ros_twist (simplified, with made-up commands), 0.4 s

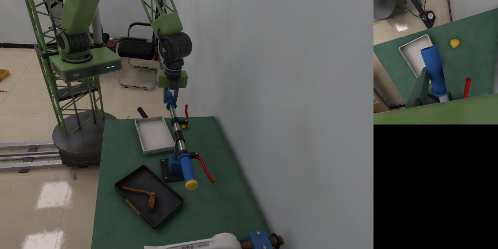R 803 85 160, -5 3 -100, 52 85 0, 30. Camera 1390 -451 694, -52 58 -63, 68 73 12

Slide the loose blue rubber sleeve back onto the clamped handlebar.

twist: {linear: {x: 0.014, y: -0.008, z: -0.001}, angular: {x: 0.00, y: 0.00, z: 0.00}}
gripper: {position: 0.000}
